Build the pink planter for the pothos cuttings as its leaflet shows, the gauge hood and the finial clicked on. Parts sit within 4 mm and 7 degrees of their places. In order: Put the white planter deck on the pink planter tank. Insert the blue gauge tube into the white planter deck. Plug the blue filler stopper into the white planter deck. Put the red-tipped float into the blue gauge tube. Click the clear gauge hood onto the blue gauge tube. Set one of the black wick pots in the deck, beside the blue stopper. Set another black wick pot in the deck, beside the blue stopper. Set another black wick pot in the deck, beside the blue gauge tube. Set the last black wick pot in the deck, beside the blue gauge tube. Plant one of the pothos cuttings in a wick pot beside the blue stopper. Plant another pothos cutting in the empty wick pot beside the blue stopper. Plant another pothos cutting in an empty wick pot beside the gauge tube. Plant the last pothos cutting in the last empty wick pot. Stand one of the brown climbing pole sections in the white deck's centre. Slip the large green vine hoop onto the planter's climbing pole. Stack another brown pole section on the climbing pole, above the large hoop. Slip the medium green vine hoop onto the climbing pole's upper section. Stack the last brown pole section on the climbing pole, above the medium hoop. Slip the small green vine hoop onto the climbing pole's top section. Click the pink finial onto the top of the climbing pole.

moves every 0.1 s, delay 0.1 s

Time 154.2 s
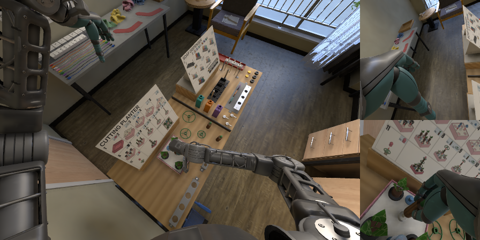C566 R492683281500600500417500555019t515527624i524561625m506563625r490543556e603629252 L432573355500600500499500400096t515512623i521394624m504394625r487393622e399575263 E490566

R500505499
R500506500
R500505500
R500505500
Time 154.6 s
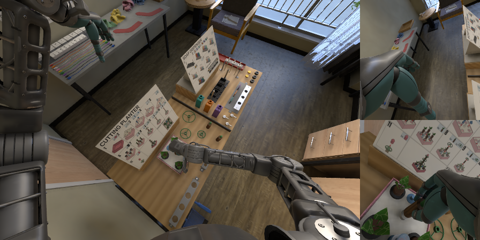C566 R492685280502600499417502555019t515527624i524561625m506563625r490543556e602630252 L432573355500600500499500400096t515512623i521394624m504394625r487393622e399575263 E490566

R500505500
R500505500
R500505500
R500505500
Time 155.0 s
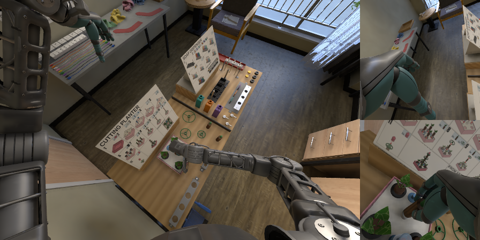C566 R492688280502600499417502555019t515527624i524561625m506563625r490543556e601630251 L432573355500600500499500400096t515512623i521394624m504394625r487393622e399575263 E490566

R500504500
R500504500
R500505500
R500505500
